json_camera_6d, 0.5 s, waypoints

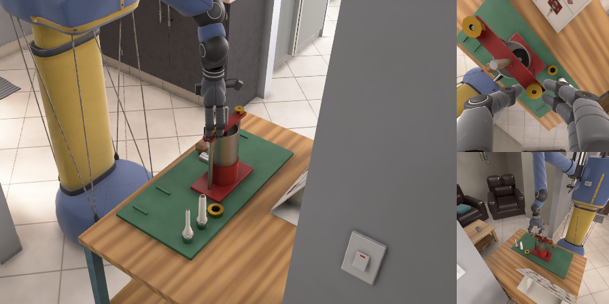R -50 -74 1501, -5 77 63, 17 63 -76, 37, tips 0 -31 176, 15 29 178, -15 29 178. Base. Camera 2030, 5 -78 -63
{"arm": {"position": [-0.050, -0.074, 1.501], "rotation": [0.985, -0.071, 0.158, 0.167, 0.631, -0.757], "gripper": 0.037, "thumb": [0.000, -0.031, 0.176], "index": [0.015, 0.029, 0.178], "middle": [-0.015, 0.029, 0.178]}, "base": [0.000, 0.000, 0.000]}

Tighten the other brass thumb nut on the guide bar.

{"arm": {"position": [-0.050, -0.074, 1.501], "rotation": [0.988, -0.062, 0.144, 0.150, 0.633, -0.759], "gripper": 0.027, "thumb": [0.000, -0.026, 0.176], "index": [0.015, 0.024, 0.178], "middle": [-0.015, 0.024, 0.178]}, "base": [0.000, 0.000, 0.001]}
